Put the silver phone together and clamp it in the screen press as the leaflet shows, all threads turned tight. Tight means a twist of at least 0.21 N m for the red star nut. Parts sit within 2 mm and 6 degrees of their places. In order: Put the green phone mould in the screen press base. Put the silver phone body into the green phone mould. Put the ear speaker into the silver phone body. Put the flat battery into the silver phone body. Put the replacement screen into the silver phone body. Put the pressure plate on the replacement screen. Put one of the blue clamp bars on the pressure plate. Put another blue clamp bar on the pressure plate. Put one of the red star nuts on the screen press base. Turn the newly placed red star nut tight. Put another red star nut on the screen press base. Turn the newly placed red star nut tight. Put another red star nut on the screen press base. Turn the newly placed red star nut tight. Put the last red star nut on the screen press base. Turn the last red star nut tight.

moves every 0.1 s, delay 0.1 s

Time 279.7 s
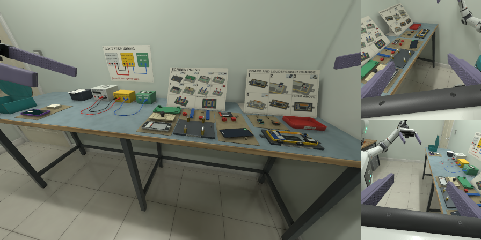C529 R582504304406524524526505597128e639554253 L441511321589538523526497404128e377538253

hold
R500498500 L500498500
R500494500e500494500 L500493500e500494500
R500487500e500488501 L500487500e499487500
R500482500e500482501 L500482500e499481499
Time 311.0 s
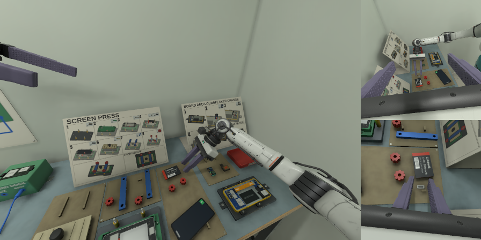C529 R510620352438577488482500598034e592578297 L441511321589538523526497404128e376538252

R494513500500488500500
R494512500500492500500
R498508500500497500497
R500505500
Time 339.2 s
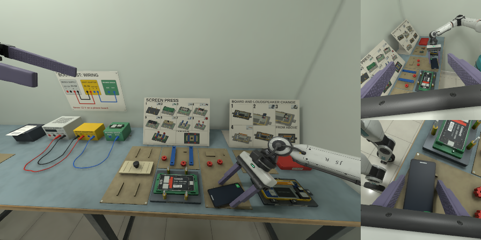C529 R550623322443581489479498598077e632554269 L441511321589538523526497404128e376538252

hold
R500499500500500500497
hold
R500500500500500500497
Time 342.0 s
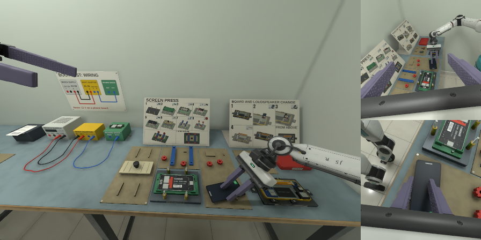C529 R550623322443581490480498598036e632554270 L441511321589538523526497404128e376538252

hold
R500501500500500500497
hold
R500501500501500500497
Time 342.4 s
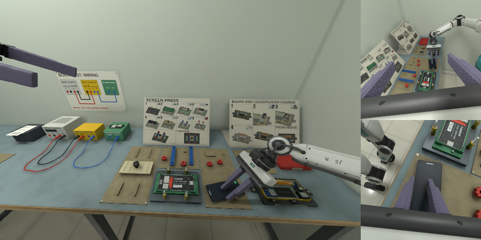C529 R550623322443581489479498598030e632554270 L441511321589538523526497404128e376538252

hold
R500501501500500500497
hold
R500501501500500500497
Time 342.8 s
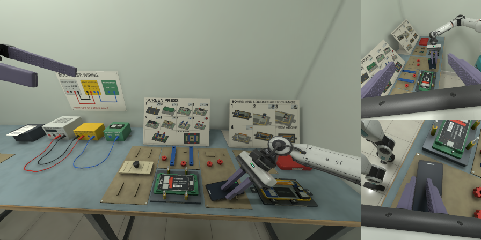C529 R550623322443581489479498598024e632554270 L441511321589538523526497404128e376538252

R500501500
R500501500500500500497
hold
R500501500500500500497
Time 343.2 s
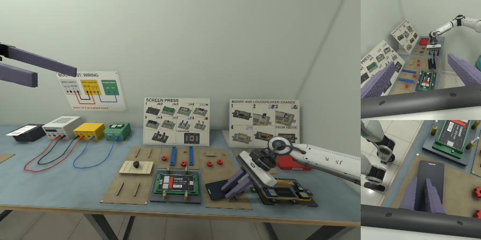C529 R550623322443581489479498598019e632554270 L441511321589538523526497404128e376538252

hold
R500501501501500500497
hold
R500501500500500500497
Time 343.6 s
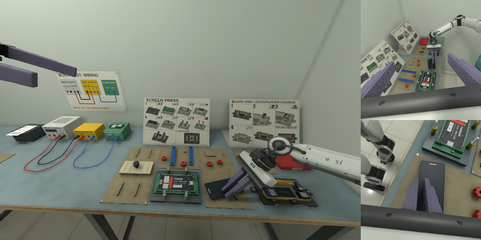C529 R550623322443581490479498598013e632554270 L441511321589538523526497404128e376538252

hold
R500501500500500499497
Re500496501
R500501500500500500497
